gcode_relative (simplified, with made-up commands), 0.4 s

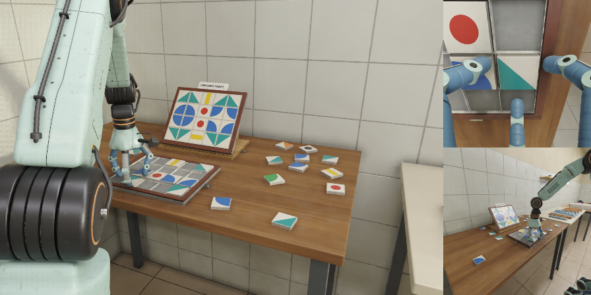R 327 377 34, 0 0 -100, -97 23 0, 65, tips 0 -41 146, 35 20 146, -35 20 147. Base. Camera -171 -405 471, 70 61 -37, 65 -76 -1

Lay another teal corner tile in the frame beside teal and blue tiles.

G91 G1 X2.7 Y-10.8 Z14.0 A0.0 B0.0 C-2.0 S66.1
